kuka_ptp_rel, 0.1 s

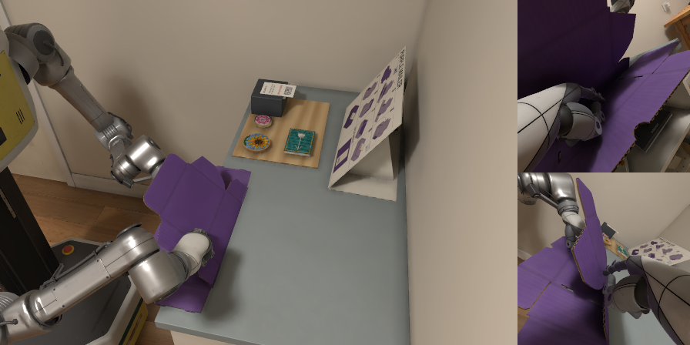R joints 37 32 -18 96 83 -80 -43, 651 -137 844, 4 26 -96, 14 95 26, 0, tips 27 86 102, 32 122 130, 6 44 70, -10 41 64. L joints 14 18 -43 117 -6 -60 33, 576 30 783, 35 -17 -92, -84 39 -39, 0, tips 27 -86 102, 32 -120 131, 6 -44 69, -10 -41 64. Torso joints 663. Base. Camera 930 -694 1689, -17 72 -68, 98 22 -1

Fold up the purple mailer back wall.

; hold
